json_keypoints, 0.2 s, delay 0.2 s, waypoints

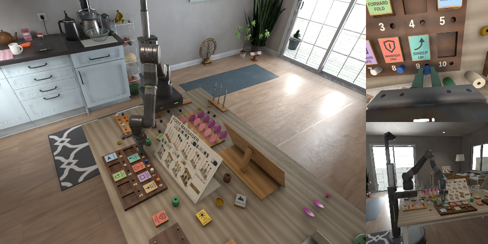R 440 -363 68, 0 0 -100, -100 0 0, 18. Base. Camera 1301 -629 1042, -63 42 -65, 53 84 3
{"arm": {"points": [440.6, -362.5, 188.1, 459.2, -363.0, 68.1, 421.7, -363.0, 68.1]}, "base": [0.0, 0.0, 0.000]}

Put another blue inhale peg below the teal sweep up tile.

{"arm": {"points": [442.1, -362.0, 177.6, 451.8, -362.4, 57.5, 431.8, -362.4, 57.6]}, "base": [-0.1, 0.0, 0.000]}
